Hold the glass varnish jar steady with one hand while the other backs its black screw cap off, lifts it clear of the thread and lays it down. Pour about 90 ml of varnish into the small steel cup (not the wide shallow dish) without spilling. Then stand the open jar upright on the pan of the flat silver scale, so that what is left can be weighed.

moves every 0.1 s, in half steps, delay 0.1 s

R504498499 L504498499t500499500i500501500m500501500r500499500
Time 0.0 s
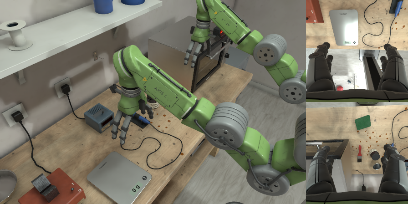C542 R553640489500600500438500422126t518426647i518574647m482574647r482426647e610604444 L484646386500600500562500578126t518574647i518426647m482426647r482574647e549610353

R500498498500506500500t500506500i500494500m500494500r500506500 L507500507503500504500t500494500i500506500m500506500r500494500
R495498497500514500500t500512500i500489500m500489500r500511500 L514502520508502509500t500488500i500512500m500512500r500488500
R487498494500528500500t500511500i500489500m500489500r500511500 L525506542516504517500t500489500i500512500m500512500r500488500
R480496494500544500500t500509499i500490499m500490499r500510499 L535510566525504526500t500491500i500509500m500509500r500491500
R474494491500556502500t500506500i500489500m500489500r500511500 L547514583531506533500t500500501i500505501m500505501r500495501
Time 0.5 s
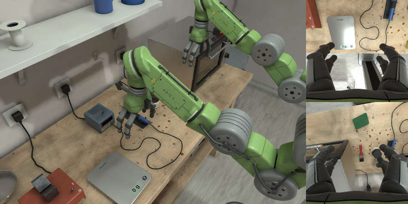C542 R551640488501600500427500432108t518438647i518562647m482562647r482438647e608604444 L487648393491599508563499577107t518562647i518439647m482439647r482561647e553615352

R472494491500560502500t500505500i500489500m500489500r500511500 L550516588533506534500t500490502i500519502m500519502r500481502
R470494492500562500500t500506500i500488500m500488500r500512500 L550516590536506536500t500502500i500501500m500501500r500499500
R468494492500562500500t500507500i500496500m500496500r500504500 L548516590537508535500t500499499
R467496490502562502500t500508500i500496500m500496500r500504500 L548518590536508536500t500499499i500501499m500501499r500499499
R469496490502562502500t500508500i500497500m500497500r500503500 L549518592536506536500t500499499i500496499m500496499r500504499
